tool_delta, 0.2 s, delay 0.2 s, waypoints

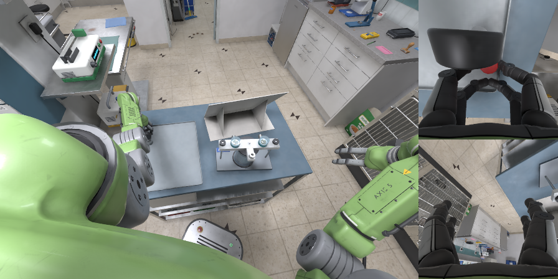R 504 480 215, 30 90 32, -89 15 42, 126, tips 18 -74 147, 18 74 147, -18 74 147, -18 -74 147. L -381 788 556, 0 100 0, -99 0 -17, 25, tips 19 21 146, 18 -20 146, -18 -5 141, -18 7 141. Base. Head 23 57. Camera 822, 0 84 54, 100 0 0

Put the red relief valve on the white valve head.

R500500500499500500500t500500500r500500500 L501497462500500500486t500486495i500521492m500504498r500495498 B500500500 E500500
